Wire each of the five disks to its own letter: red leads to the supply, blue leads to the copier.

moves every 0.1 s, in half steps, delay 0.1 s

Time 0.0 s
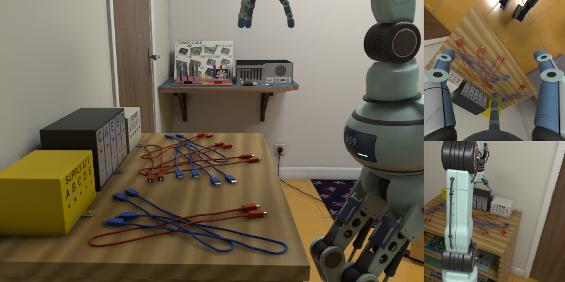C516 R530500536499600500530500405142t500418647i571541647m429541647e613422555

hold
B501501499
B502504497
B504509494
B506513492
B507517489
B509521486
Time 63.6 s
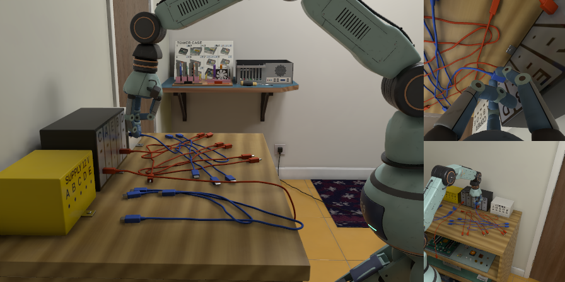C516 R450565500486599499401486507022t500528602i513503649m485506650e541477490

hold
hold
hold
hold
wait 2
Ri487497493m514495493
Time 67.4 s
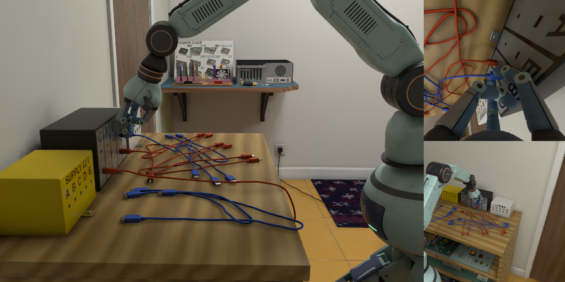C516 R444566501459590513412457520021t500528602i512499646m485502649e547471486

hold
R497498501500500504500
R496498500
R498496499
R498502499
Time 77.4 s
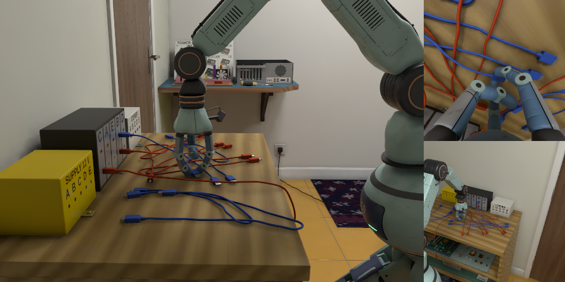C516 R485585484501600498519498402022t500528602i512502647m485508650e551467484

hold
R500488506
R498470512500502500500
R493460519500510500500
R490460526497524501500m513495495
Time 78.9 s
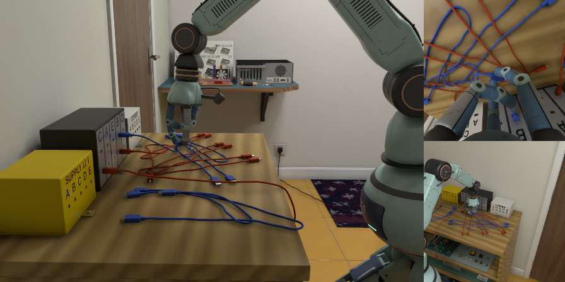C516 R477572506490599495421489439022t500528602i511501648m484506652e555464492

R484494541496568505500
R486494542498568506500
R484498541500570506500
R484498541500570506500
R484500541500568504500
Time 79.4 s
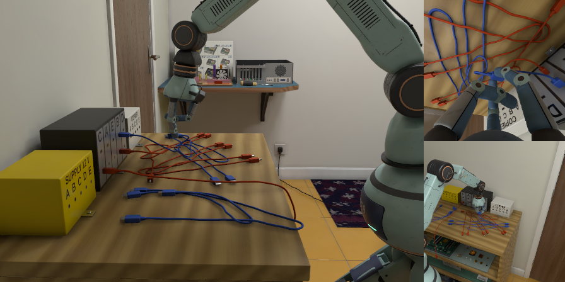C516 R472570517483599500401483500022t500528602i511502648m484506652e554465495

R483500545502564505500
R476504564502544505500
R466506583501520503500
R462508595
R462508595
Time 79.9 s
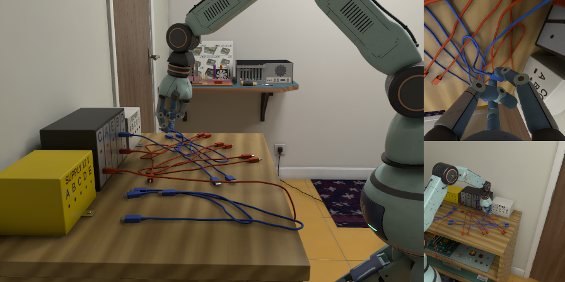C516 R466571533482598509413480544022t500528602i511502648m483505652e549470500

R459508581502492501500
R458510555502484501500
R464514495503474499500
R471514442504468500500
R474514439504476500500
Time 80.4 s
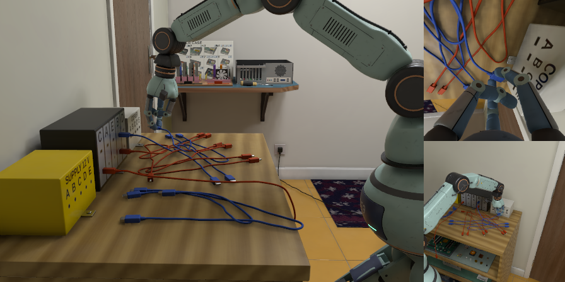C516 R455573549482598507408480534022t500528602i511502648m483504651e540484509

R476514467502488501500
R485510488
R494504498
hold
hold
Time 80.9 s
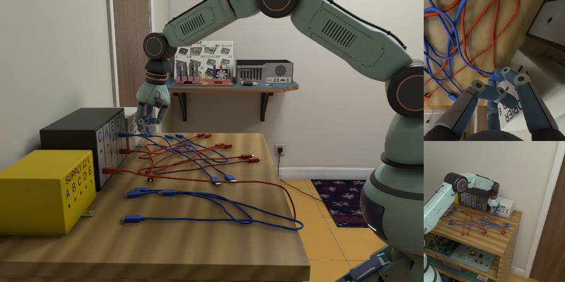C516 R450576540481598507405480522022t500528602i511502648m483504651e538486506

Ri491499495m506502497
Ri488497493m513498494
hold
Ri490499495
Ri491501496
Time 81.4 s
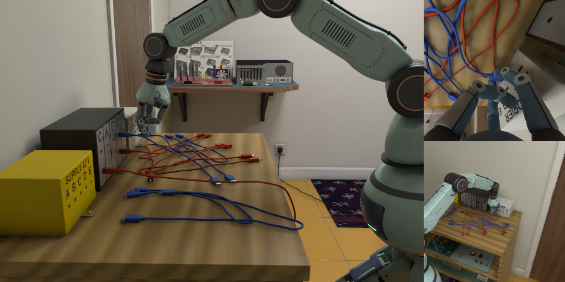C516 R450576540481598507405480522022t500528602i510500646m482505651e538486506

Ri491502497m513496495
hold
hold
hold
hold
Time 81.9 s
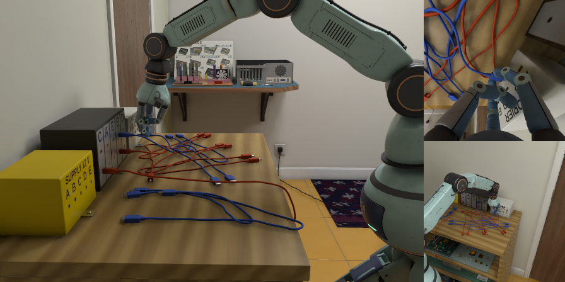C516 R450576540481598507405480522022t500528602i511501647m483505651e538486506

R494498498510496497500
R491498496521492495500
R487498495526492495500
R489498496525492497500
R493500497515494499500
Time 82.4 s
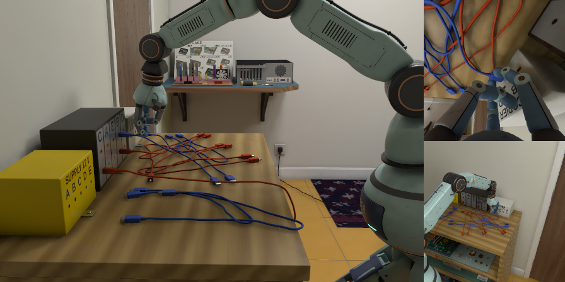C516 R448576540483597518403480516022t500528602i511501647m483504650e536486503

hold
hold
hold
hold
R498498499499496497500
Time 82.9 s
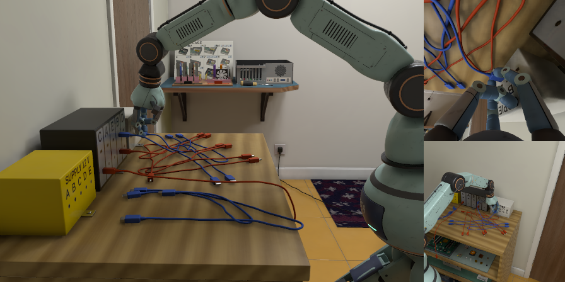C516 R447576540482596524403479512022t500528602i511501647m483504650e536486501

R497498501498494495500
R495500502499496497500
R494500500
R494500500500500504500
R496500500501500509500
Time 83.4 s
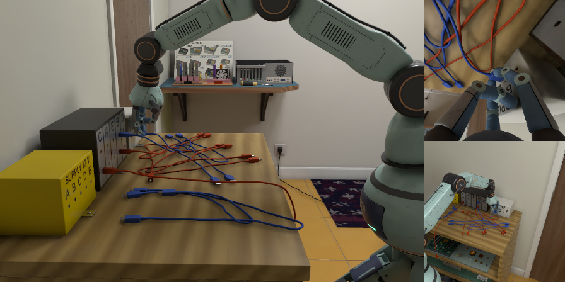C516 R446576540484596522402481509022t500528602i511501647m483504650e535488502

hold
hold
hold
hold
R500502500499500513500
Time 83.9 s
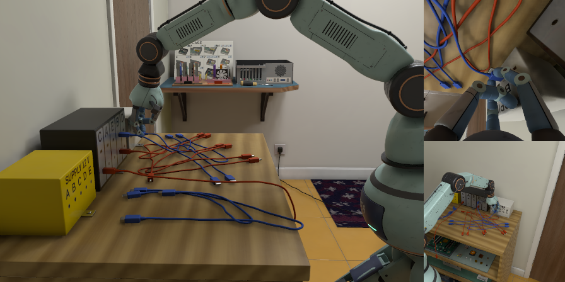C516 R446576540480595523403478509022t500528602i511501647m483503650e536486502

R499504502500500523500
R502502501500500528500
R502502501500498528500
R502502501501498526500
R499502502502500524500
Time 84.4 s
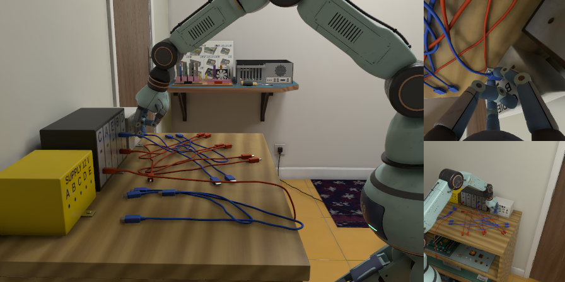C516 R446576540462590522409460509022t500528602i511500647m483502650e541479501

R497500501501500515500
R496500500500500506500
R496498500
hold
R498502499
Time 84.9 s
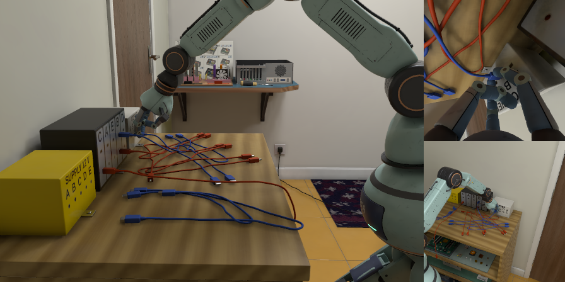C516 R445576540452585523414449509022t500528602i511499646m483502650e544476501

R498508499
R497502501
R497494501
R497500501
R498508499
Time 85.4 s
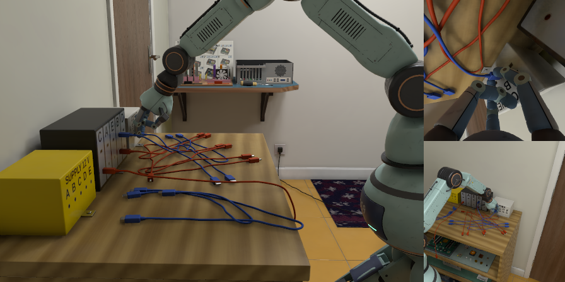C516 R445576540452585523414449509022t500528602i511499646m483502650e544476501

R498500499
R497492501
R497500501
R498510499
R498506499
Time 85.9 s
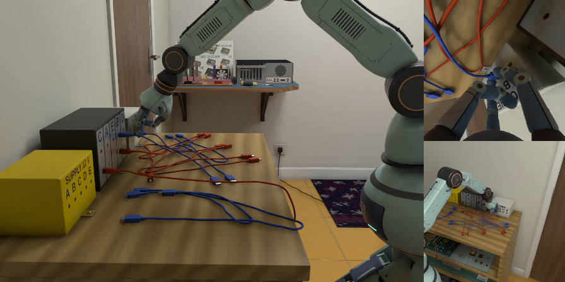C516 R445576540452585523414449509022t500528602i511499646m483502650e544477501

R497498501
hold
hold
hold
R497496501
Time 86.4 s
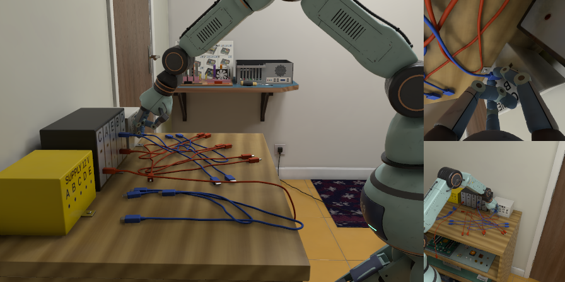C516 R445576540452585523414449509022t500528602i511499646m483502650e543477501

R497494501
R497502501
R497508501
R497502501
R497494501
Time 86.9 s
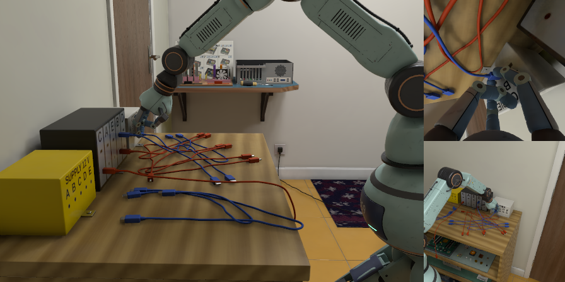C516 R445576540452585523414449509022t500528602i511499646m483502650e543477501

R497500501501500503500
R498508499
R498502499501500503500
R497494501
R497500501499500502500
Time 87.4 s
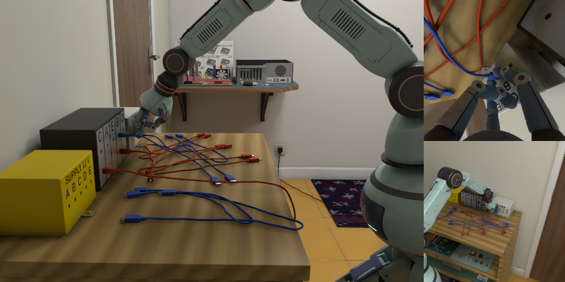C516 R444576540450584523415448508022t500528602i511499646m483502650e544477501

R497506501499500504500
R498502499
R498494499501500503500
R497500501501500503500
R497506501501500503500
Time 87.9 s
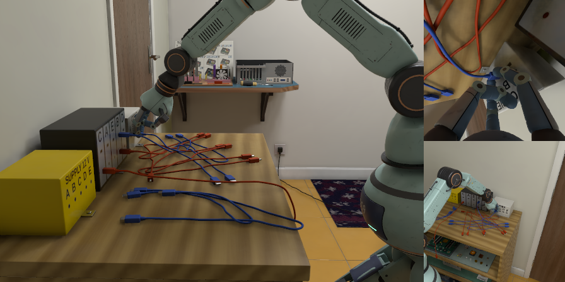C516 R444576540449583523416446509022t500528602i511499646m483502650e544476501

R497504501500500504500
R498500499500500504500
R497498501
hold
hold
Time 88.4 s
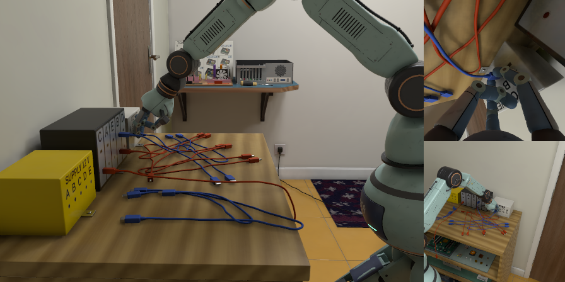C516 R444576540446581523418443508022t500528602i511499646m483502650e544476501

hold
R498496499
R498494499501500498500
R497502501
R497508501
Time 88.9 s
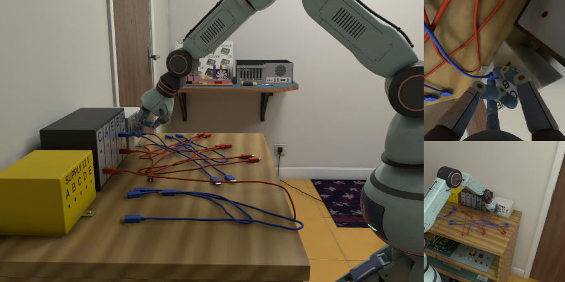C516 R444576540447581523418444508022t500528602i511499646m483502650e544476501

R500502500
R498494499499500502500
R497500501
R499506502501500503500
hold
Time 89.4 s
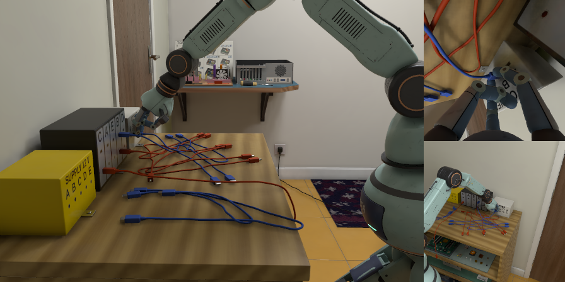C516 R444576540446581523418443509022t500528602i511499646m483502650e544476501

R500500500501500503500
R503500499
R507502498499500497500
hold
hold
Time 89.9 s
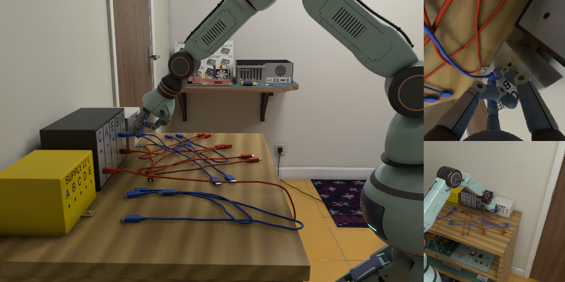C516 R445576540446581524418443508022t500528602i511500647m483504650e545475501

hold
R502500501i508505499m494503500
Rm491505500
Ri508504499m489505500
Ri508505501m495504500
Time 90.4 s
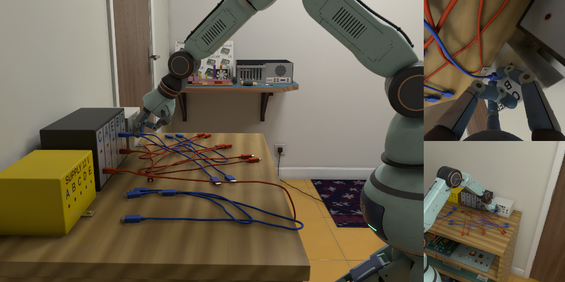C516 R445577540446581523418443508030t500528602i516505646m478507650e545475501

Ri502504501m502502498
Ri499504501m504502497
Rm503502497
hold
hold
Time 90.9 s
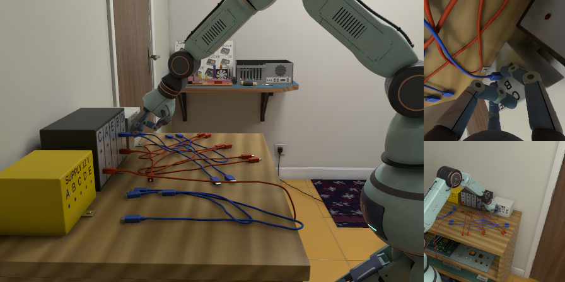C516 R445576540446581523418443508033t500528602i519510647m478511647e545475501

R503484499
R505464498
R512440492
R519428479499500497500
R528448449497500492500
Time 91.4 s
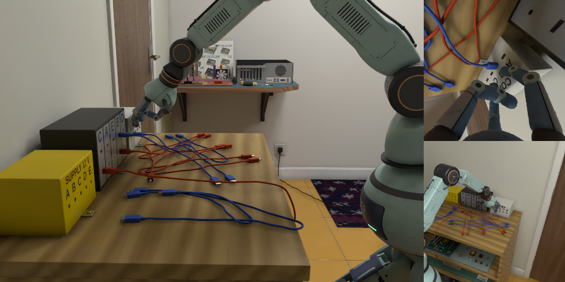C516 R447567539446581523418443508034t500528602i519510647m478512647e548471499

R537474420494500487500
R539490408494500487500
R540498406494500487500
R541502404492500486500
R541502404492500486500
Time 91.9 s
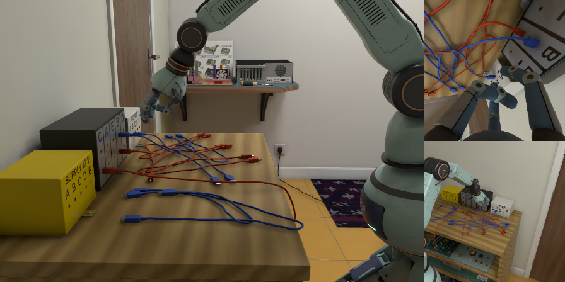C516 R458562516455587519413453511034t500528602i519510647m478512647e557462491

R538508405492502486500
R538514405490502486500
R540520406490500486500
R539522408492500488500
R539522408492500488500
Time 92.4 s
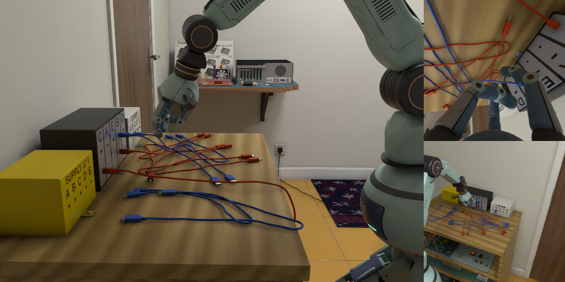C516 R469565490466593514408464515033t500528602i519510647m478512647e562459483

R538522405492500486500
R538522407492500486500
R537522409490500488500
R538522412490500488500
R534520421494500489500
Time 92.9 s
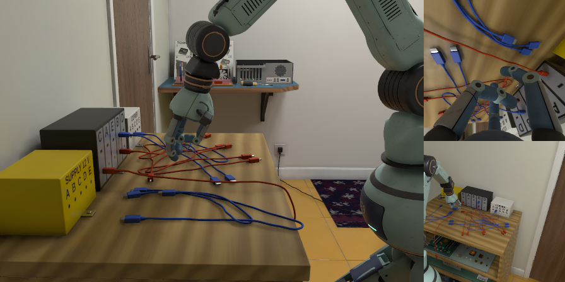C516 R480571465477597507404476517034t500528602i519510647m478512647e562459476

R526516437495500492500
R518510460496500494500
R509504482
R502502494
hold
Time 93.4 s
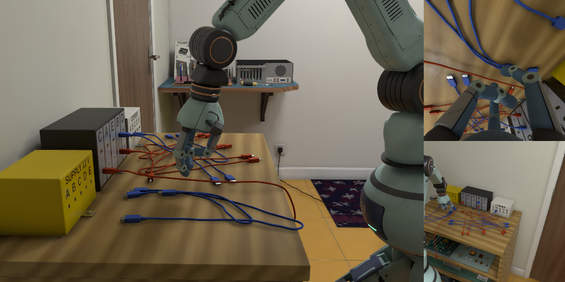C516 R486574453483598504403482518034t500528602i519510647m478512647e561460472

hold
R497510501498500499500
R496524500
R494538500
R494544500498498499500
R496540500
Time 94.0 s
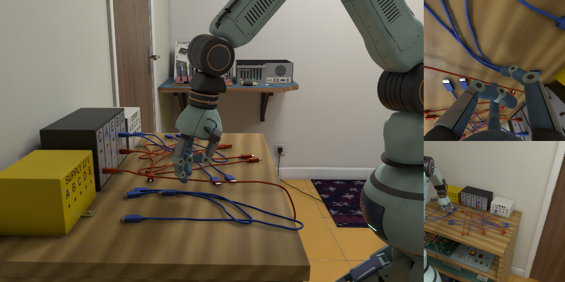C516 R485579453483599503403483518034t500528602i519510647m478512647e558462471

R496530500
R497516501
hold
hold
hold
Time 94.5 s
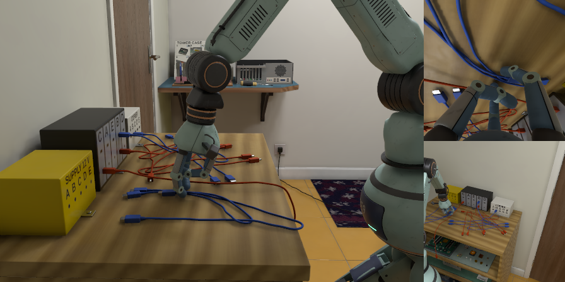C516 R484586453484599502403483517033t500528602i519510647m478512647e554465471

Ri488493497m510495500
Rm512494498
Ri488493496m513493497
Ri490495496m514492495
Rm511493495
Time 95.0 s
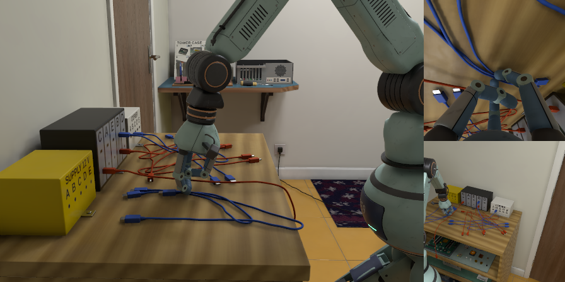C516 R484586453483599502403483517016t500528602i507503644m490506645e554465471

Rm508495496
Rm507497496
hold
hold
R512496496
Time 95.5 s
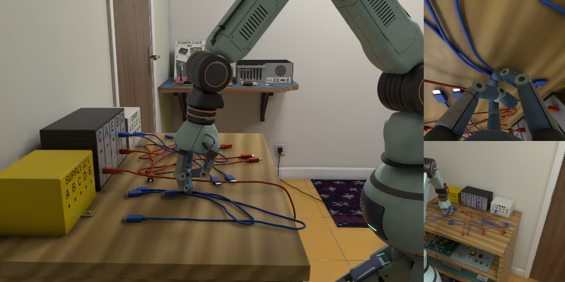C516 R484586453483599502403483517012t500528602i506501643m492503645e554465471

R526494493
R541496488500498500500
R552498481500496500500t500500498
R557498479500496500500
R557500479500496500500
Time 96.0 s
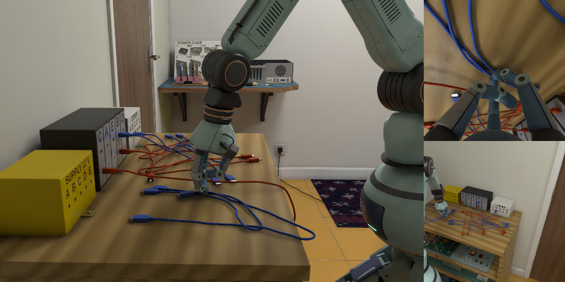C516 R494585449483599502403483516012t500528601i506501643m492503645e559461470

R557500479
R553500479500496500500t500500501
R542500484
R532502489t500500502
R517500494
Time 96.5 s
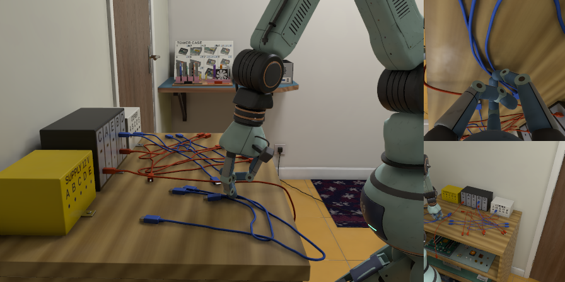C516 R508585445482598502402482513012t500528601i506501643m492503645e566457470

R505500498
hold
Rt500500498
hold
Ri510509503m490508502
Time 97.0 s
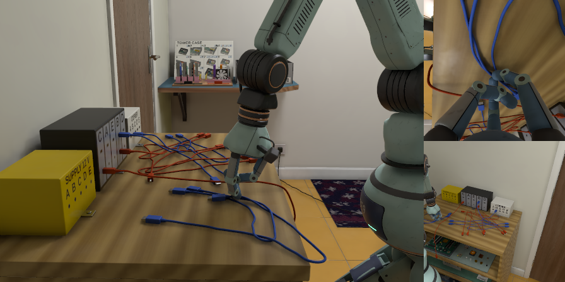C516 R509585444483599501402483513012t500528601i506501643m492503645e567456470

hold
Ri511508503
Rt500500501m495503501
Rt500500502i504502501
hold
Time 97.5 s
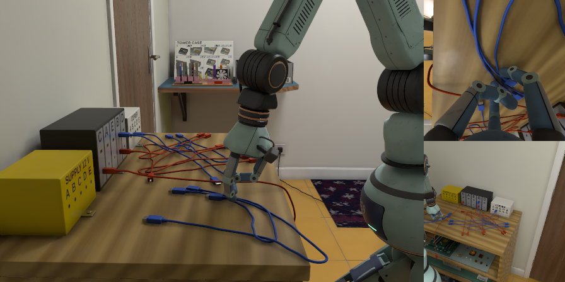C516 R509585444483599501402483513030t500528601i517510647m482510647e567456470

hold
hold
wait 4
R504484501
R503466503498496499500
R494462510499484497500
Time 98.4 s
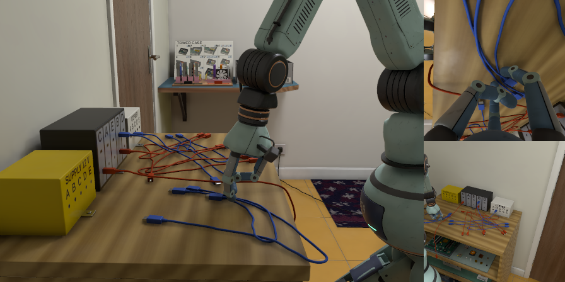C516 R509584444483599501402483513031t500528602i518510647m482510647e568456470

R477468521501468498500
R456478530503450499500
R442486540503438499500
R436490544501434498500
R433490545501432498500
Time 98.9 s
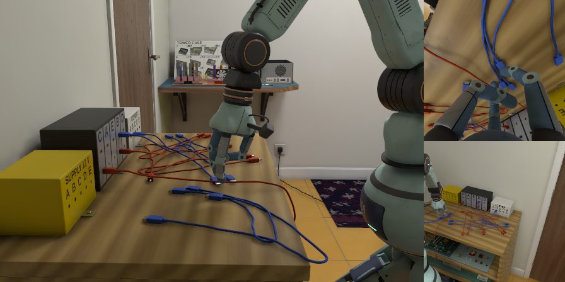C516 R501576451485599496404484478031t500528602i518510647m482510647e569455474

R433490545503430499500
R434492543503430499500
R434492543503430499500
R433492545502432501500
R434492543502432501500
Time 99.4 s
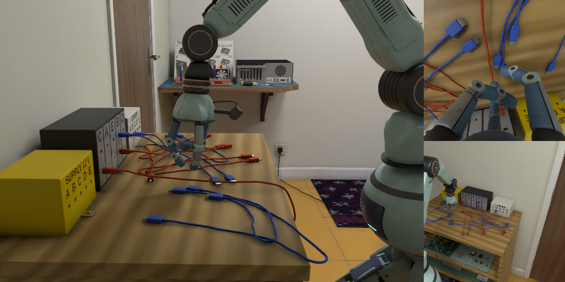C516 R483574463492599490437487423031t500528602i518510647m482510647e558461478

R433492545503430499500
R434492543503432499500
R437492542502434501500
R449494534502446501500
R463496524502462501500
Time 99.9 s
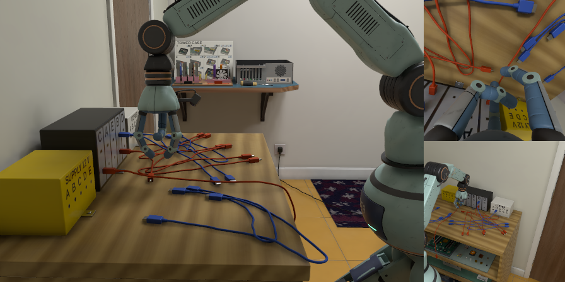C516 R465571475500599488496488401031t500528602i518510647m482510647e544474482

R481498512502482501500
hold
R502500501500500500500
hold
R500500500
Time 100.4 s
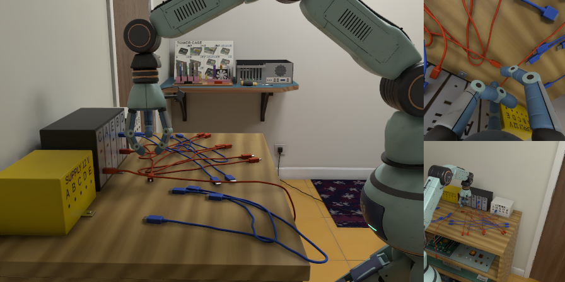C516 R460570478503599490513489401031t500528602i518510647m482510647e539478483

R498502499
R498516499
R500532500499502502500
R499550502501504503500
R499562504501504503500
